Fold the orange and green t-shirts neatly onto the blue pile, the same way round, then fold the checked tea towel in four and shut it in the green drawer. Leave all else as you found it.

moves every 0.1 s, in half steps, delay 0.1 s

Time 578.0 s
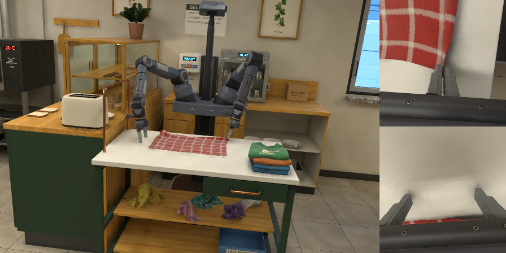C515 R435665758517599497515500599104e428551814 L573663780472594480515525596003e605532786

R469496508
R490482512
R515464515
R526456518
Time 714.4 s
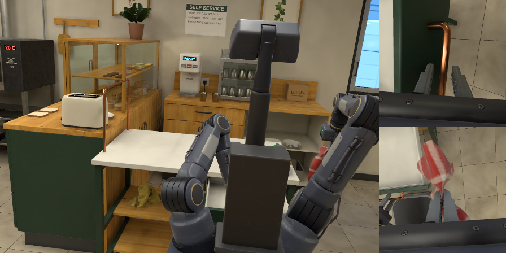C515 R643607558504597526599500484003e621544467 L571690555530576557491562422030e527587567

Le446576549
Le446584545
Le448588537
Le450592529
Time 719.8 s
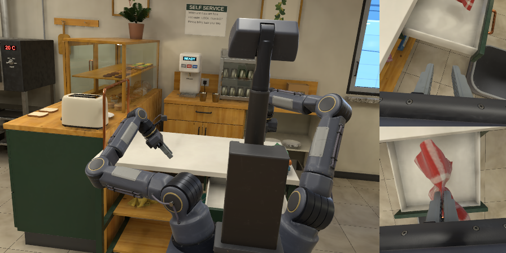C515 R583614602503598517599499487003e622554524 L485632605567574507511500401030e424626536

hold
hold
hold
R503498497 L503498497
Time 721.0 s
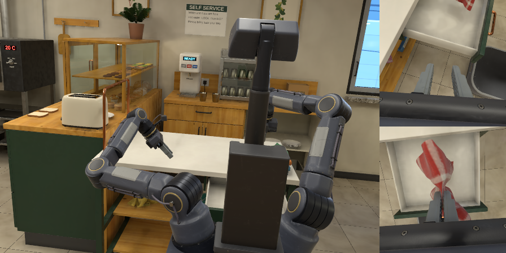C515 R584614602503598517599500487003e622553524 L486632605567574507511500401030e424626536

hold
hold
hold
hold
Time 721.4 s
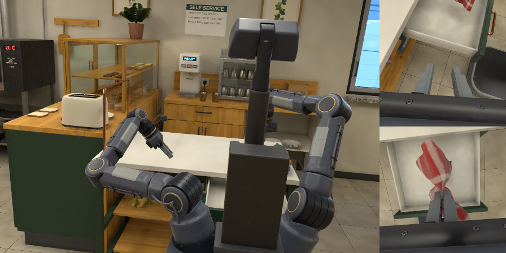C515 R584614602503598517599500487003e622553524 L486632605567574507511500401030e424626536

hold
hold
hold
hold
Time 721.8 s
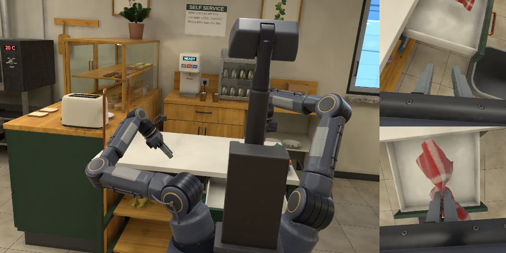C515 R584614602503598517599500487003e622553524 L486632605567574507511500401030e424626536

hold
hold
hold
hold
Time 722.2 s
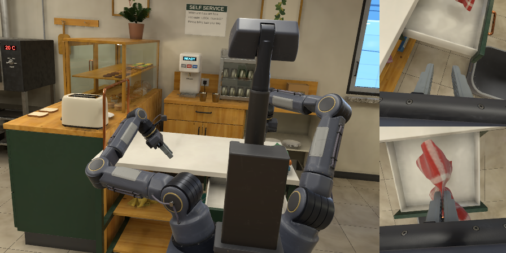C515 R584614602503598517599500487003e622553524 L486632605567574507511500401030e424626536

hold
hold
hold
hold
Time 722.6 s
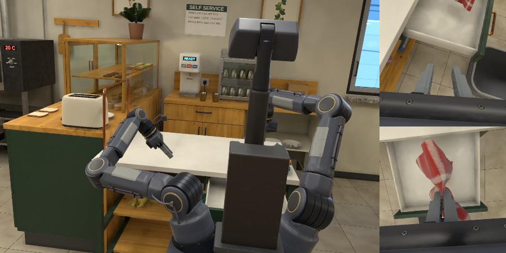C515 R584614602503598517599500487003e622553524 L486632605567574507511500401030e424626536

hold
hold
hold
hold
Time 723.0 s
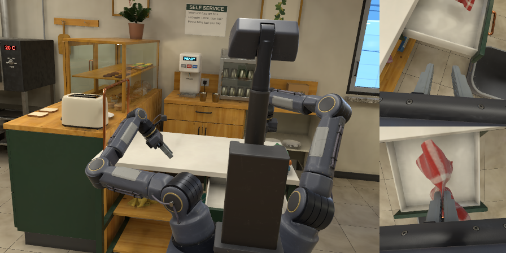C515 R584614602503598517599500487003e622553524 L486632605567574507511500401030e424626536

hold
R475494501501498504500
R449488504500498506500
R438486507502498509500
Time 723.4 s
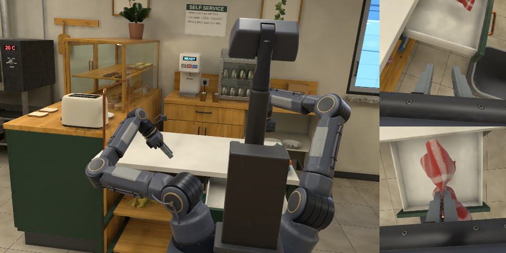C515 R580613603501598518599502487003e622554525 L486632605567574507511500401030e424626536

R436488506502498509500
R438488505502500509500e474516524
R438488505502500509500
R440488508502498509500
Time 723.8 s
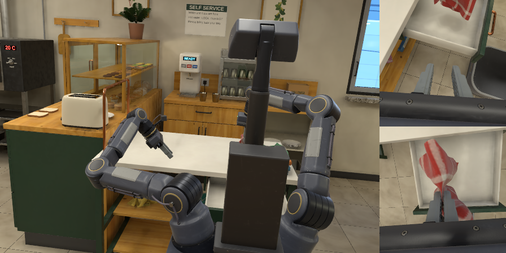C515 R566611605495598518599508488003e616556530 L486632605567574507511500401030e424626536

R438486507502498509500
R438486505502498509500
R438488505502498509500
R440494506502498509500
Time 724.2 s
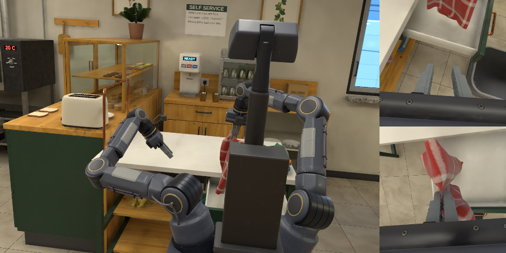C515 R552608607488597519599514490003e609558534 L486632605567574507511500401030e424626536

R440500506501498511500
R440500506501498511500
R440500506501498511500
R438502505503500511500
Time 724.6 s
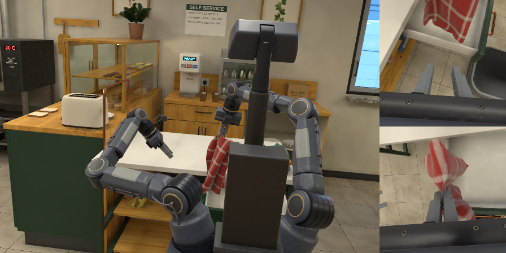C515 R537609609480596519597522491003e601561539 L486632605567574507511500401030e424626536

R439502503503500511500
R441500504501498511500
R444502505501498511500
R460510503
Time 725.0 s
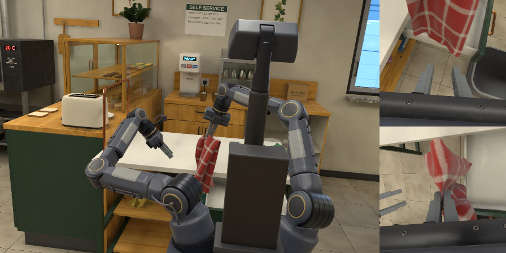C515 R525609610474594520596528492003e595564542 L486632605567574507511500401030e424626536

R475516501
R483520501
R484520499
R484520499e492516514
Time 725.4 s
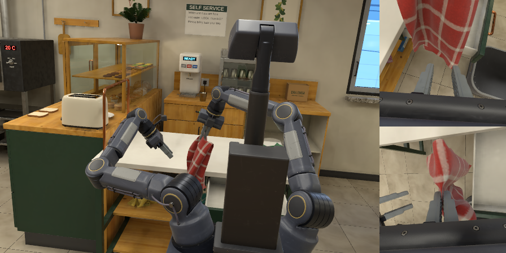C515 R518614611472594520595530492003e590567544 L486632605567574507511500401030e424626536

R485520500e492516512
R492512500
hold
hold
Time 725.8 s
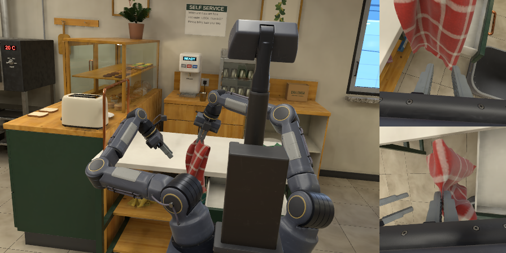C515 R516617612472594520595530493003e589569545 L486632605567574507511500401030e424627536

hold
hold
R505514497
R509530496
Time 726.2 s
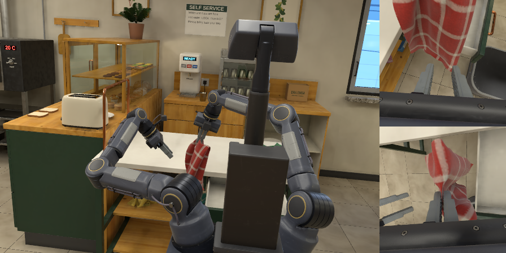C515 R516617612472594521595530493003e589569545 L486632605567574507511500401030e424626536

R511536497
R509536498
R509536498
R511536497
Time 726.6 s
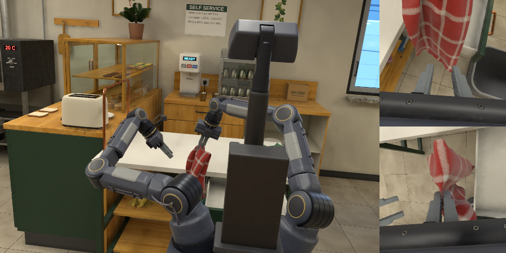C515 R518626611472594521595530493003e592569546 L486632605567574507511500401030e424626536

R524536495499500498500
R538536492497500495500
R543534494496500493500
R543534494496502493500
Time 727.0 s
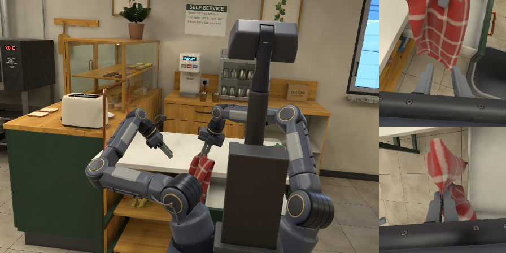C515 R524634611475595519596527492003e596569547 L486632605567574507511500401030e424626536

R542536491496502493500
R546534492496502493500
R543528494497500495500
R545524494497500495500
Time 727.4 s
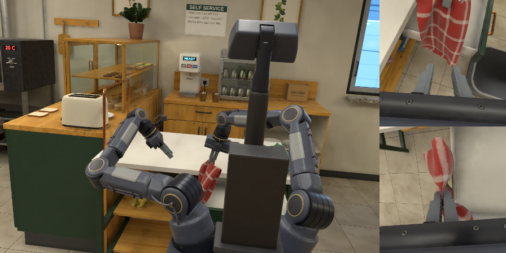C515 R534643609480597516597522490003e601569547 L486632605567574507511500401030e424626536

R546520492498502493500
R548520493496502493500e522502502
R548522493496500493500e524504503
R546522492498500493500e521504500
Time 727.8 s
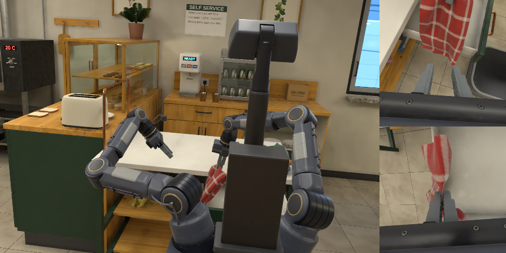C515 R543647608485598514598517489003e605569546 L486632605567574507511500401030e424626536

R546520492498502493500e518502497
R548520493496502493500
R548518493496500493500
R548516493496500493500
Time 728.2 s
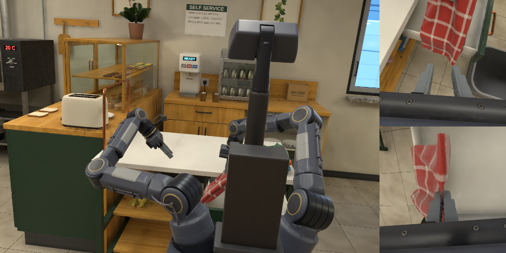C515 R552652607490599512599512488003e609569546 L486632605567574507511500401030e424627536

R546514492498502493500
R546516492498502491500
R548516493496500491500
R546514492496500493500
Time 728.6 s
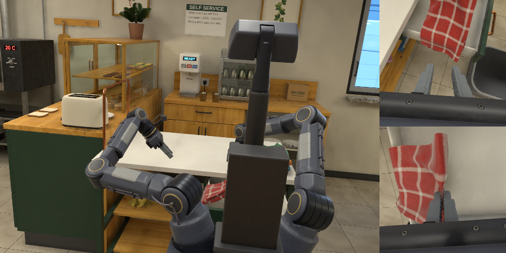C515 R562656606496599510599505487003e612568545 L486632605567574507511500401030e424627536

R548514493498500493500
R546514492498502493500
R541514493
R537512494499500498500
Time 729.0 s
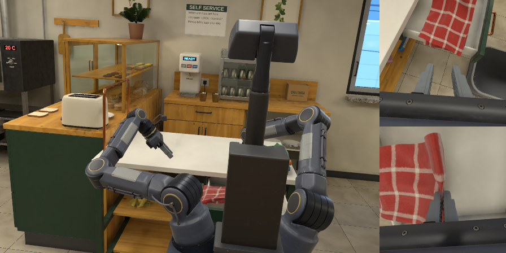C515 R572659604501600507599500487003e615568544 L486632605567574507511500401030e424627536

R537510494
R535510493
R535508495
R535508495
